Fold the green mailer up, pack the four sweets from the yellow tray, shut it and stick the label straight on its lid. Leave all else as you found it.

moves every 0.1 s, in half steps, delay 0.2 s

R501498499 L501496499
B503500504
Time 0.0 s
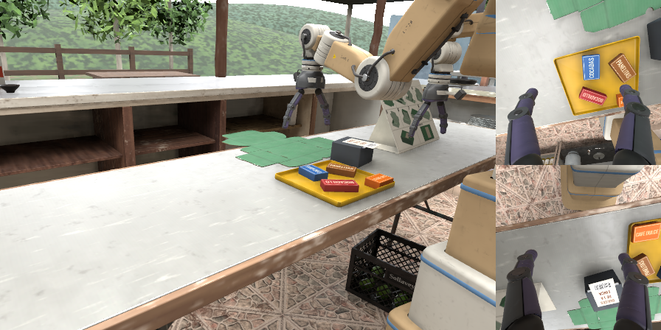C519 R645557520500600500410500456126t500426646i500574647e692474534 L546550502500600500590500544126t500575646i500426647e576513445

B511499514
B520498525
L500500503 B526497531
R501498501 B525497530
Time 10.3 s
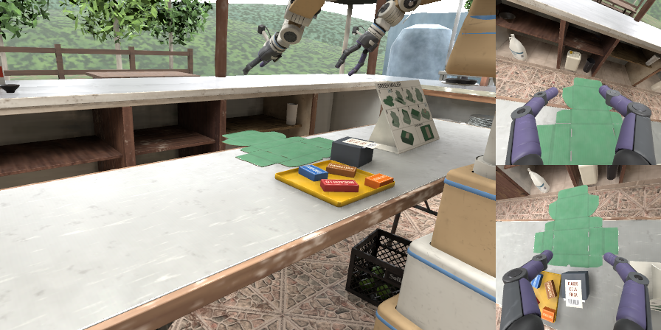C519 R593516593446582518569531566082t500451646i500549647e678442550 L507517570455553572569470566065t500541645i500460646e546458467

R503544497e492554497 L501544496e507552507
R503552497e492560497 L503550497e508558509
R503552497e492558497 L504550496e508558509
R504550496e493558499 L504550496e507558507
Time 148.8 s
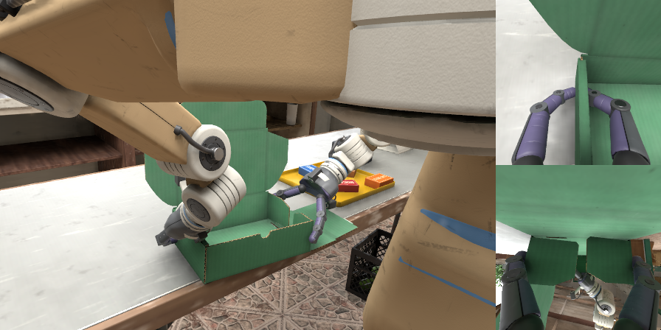C519 R523587416430555453556500417126t500415640i500588638e620516436 L472587397466568565584490554003t500510644i500491644e461500323

L501496499
L501496499501500499500
hold
hold
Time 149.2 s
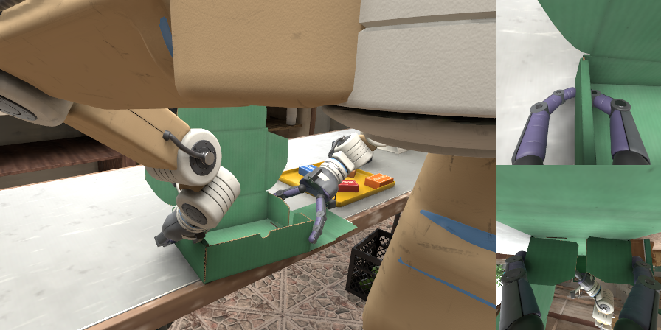C519 R523587416430555454556500417126t500415640i500588638e620516436 L472587397468568567584487553003t500510644i500491644e459502319

L504500499496500513500t500477486i500535477
L504504499490500527500t500482490i500528483
L506506500490498527500t500485492i500524487
L506506500494498520500t500488494i500521490
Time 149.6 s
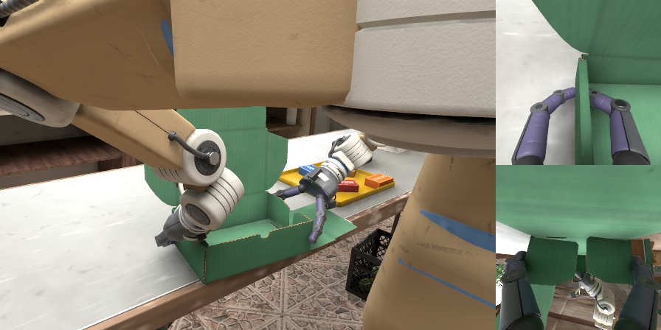C519 R523587416430555454556500417126t500415640i500588638e620516436 L472587397466567566584490553003t500510644i500491644e460502321

L503506497501500513500t500490495i500518491
L501508496506500509500t500491496i500517492
L501508496t500492497i500516493
L501512496503500503500t500492497i500515493
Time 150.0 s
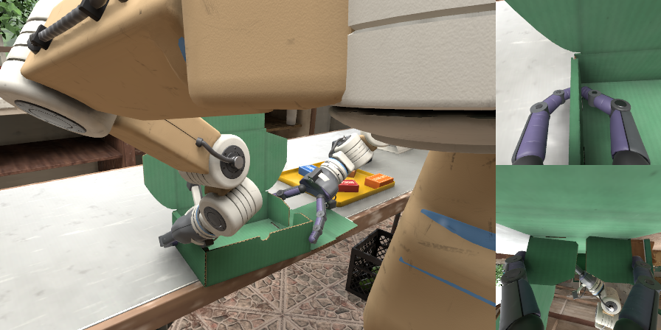C519 R523587416430555454556500417126t500415640i500588638e620516436 L472589397456563564584505554004t500511644i500490645e465506326

L501516496t500492497
L501518496t500493497i500514494
L501520496i500513494
L501520496
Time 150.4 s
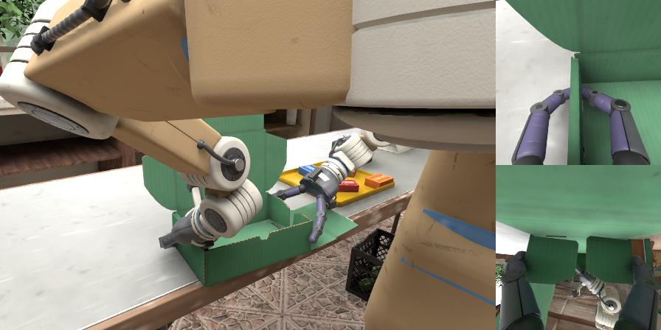C519 R523587416430555453555500417126t500415640i500588638e619516436 L472590397456564563584505554004t500511644i500490645e465506326

L501520496
Li500512495
hold
hold
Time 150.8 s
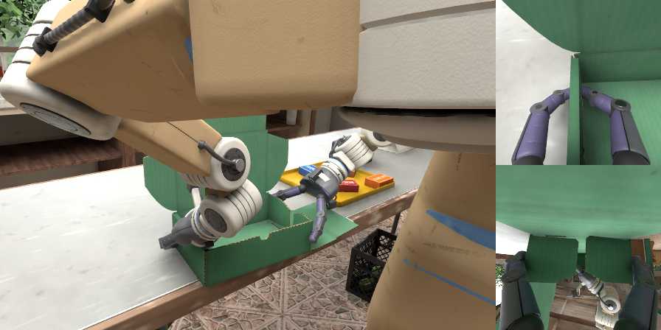C519 R524587416430555453556500417126t500415640i500588639e619516435 L472590397456565562584505554004t500511644i500490644e466507326

hold
L501504496504500504500t500497499i500506498
L503492497500498500500t500501500i500501500
L506488497494498497500t500502500i500498500
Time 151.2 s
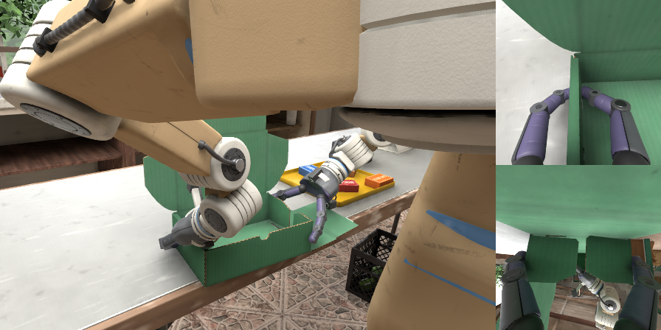C519 R523587416430555453556500417126t500415640i500588639e619516435 L472590397456565562584505554004t500511644i500490644e466507326

L510486496490498493500t500504500i500496500
L514488492483498489500t500511501i500490500
L517490486478498486500t500522502i500476500
L517494486478498486500t500520501i500474499
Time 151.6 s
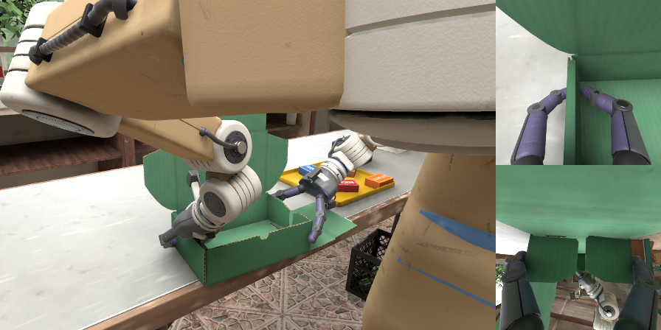C519 R523587416430555453556500417126t500415640i500588639e619516436 L473589397459571557584505555014t500515644i500484646e465506326

Rt500501501 L516496490480498489500i500484500
L513496496t500505500i500496500
L511496500494500497500i500502501
L511498503499500499500
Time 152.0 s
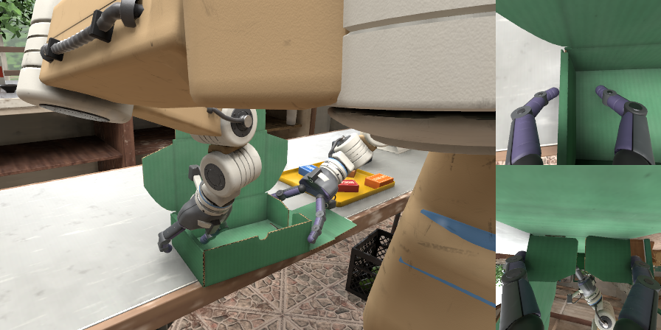C519 R523587416430555454556500417126t500415640i500587639e619516436 L477588395465582545584505555059t500536646i500461646e467504328

L510498504
L507500501
L506502500
L503504500
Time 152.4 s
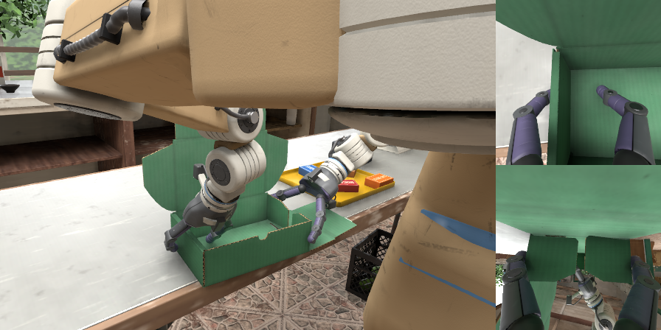C519 R523587416430555454555500417126t500415640i500587639e620516436 L479589396466583544584505555058t500537646i500463647e469504330

L501506499
L500510497
L500512497
L499512496t500501500
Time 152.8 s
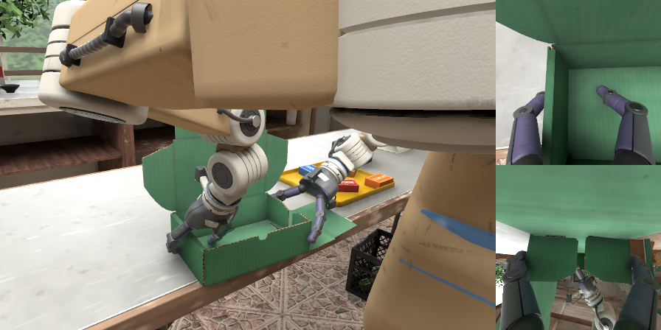C519 R523587416430555454555500417126t500415640i500587639e620516436 L479590396466583544584505555057t500537646i500463647e470505331

hold
Lt500502501
hold
Ri500499500 Lt500503501
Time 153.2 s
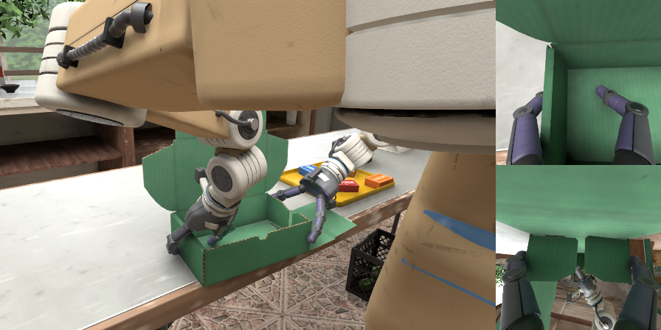C519 R523587416430555454556500417126t500415640i500586639e619516435 L479590396466583545584504555057t500536645i500462647e469506330

Rt500501500 Li500501500
Rt500499499i500501499
Rt500496498i500504498
Rt500494496i500506496 Lt500504502
Rt500484487i500515490 Li500502500
hold
